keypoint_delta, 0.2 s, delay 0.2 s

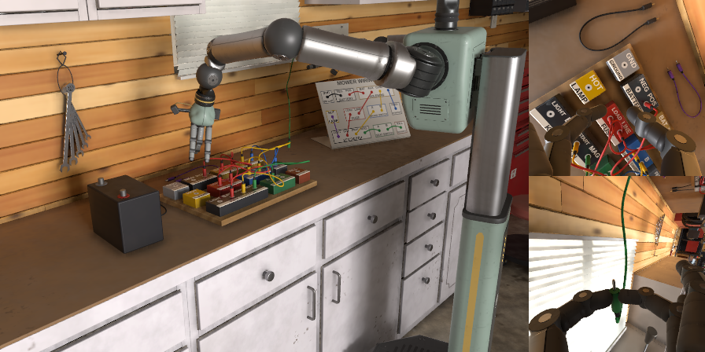R 156 253 2139, -98 9 -17, 18 17 -97, 5, tips 0 -14 128, 23 78 145, 0 9 129, -23 84 143. L -223 457 1588, -25 95 16, -18 -21 96, 24, tips 0 21 145, 23 -103 129, 0 -20 147, -23 -103 129. Base. Camera 658, -1 33 94, 100 2 0

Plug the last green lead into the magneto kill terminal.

R488500459503502476505500486t500507497i500500499m500487491r500504497 L500500500499499504501501495t500500500i500500500m500500500r500500500 B500500500
